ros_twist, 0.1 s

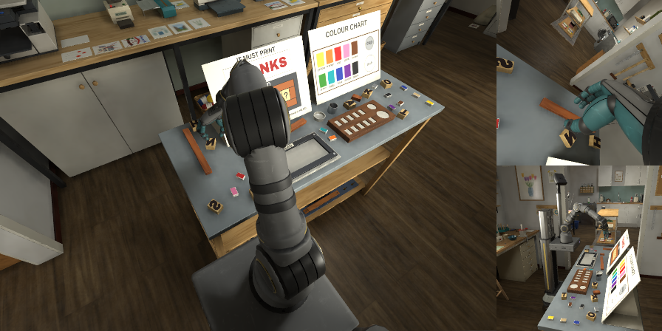R 497 -40 145, 3 -2 -100, 29 96 -1, 34, tips 13 16 105, 18 63 106, 4 63 105. Base. Camera 3 121 666, 51 -30 -80, -50 -86 0

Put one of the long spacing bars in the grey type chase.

twist: {linear: {x: 0.208, y: 0.100, z: -0.155}, angular: {x: -0.01, y: -0.01, z: 0.59}}
gripper: {position: 0.034}
thumb: {thumb_x: 0.000, thumb_y: 0.000, thumb_z: 0.000}
index: {index_x: 0.000, index_y: 0.000, index_z: 0.000}
middle: {middle_x: 0.000, middle_y: 0.000, middle_z: 0.000}
cmd_vel: {linear: {x: 0.000, y: 0.000}, angular: {z: 0.00}}
